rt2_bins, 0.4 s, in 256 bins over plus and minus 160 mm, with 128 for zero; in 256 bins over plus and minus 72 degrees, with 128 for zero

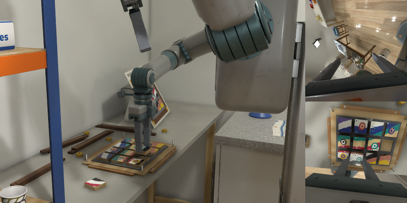R 415 -245 60, -1 0 -100, -20 -98 0, 49. L 273 260 519, -41 65 -64, -1 -70 -71, 128. Base. Camera 35 999 539, 26 -94 -23, -96 -27 1

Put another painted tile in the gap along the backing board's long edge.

0 129 128 122 128 127 128 178 128 129 128 128 128 128 0 128 128 128
